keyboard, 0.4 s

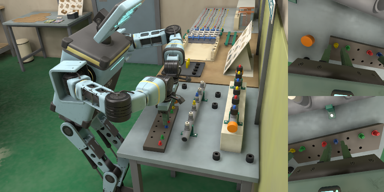R 46 790 1128, 1 100 -1, -28 -1 -96, 30. L 97 789 1301, 1 100 0, -28 0 -96, 30. Base. Camera 855, -4 49 87, 100 8 0

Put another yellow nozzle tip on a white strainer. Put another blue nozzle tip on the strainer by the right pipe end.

R> f12 L> f11
